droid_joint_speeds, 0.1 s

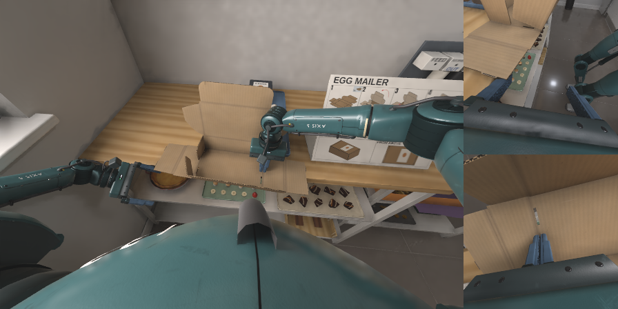R joints 85 19 -110 82 -89 69 -113, 469 -68 855, -6 1 -100, 7 100 1, 2. L joints 34 74 -74 86 -30 50 -125, 375 317 819, 17 -80 -57, -98 -10 -16, 110. Torso joints 433. Base. Head 6 50. Camera 102 9 1357, 64 7 -76, 10 -99 0

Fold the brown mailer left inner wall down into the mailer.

[0.00, -0.01, 0.00, -0.01, 0.00, 0.00, 0.00, 1.00, 0.25, 0.27, 0.09, 0.45, -0.31, 0.07, 0.43, 0.00, 0.000, 0.000, 0.000, 0.00, 0.00, 0.00]
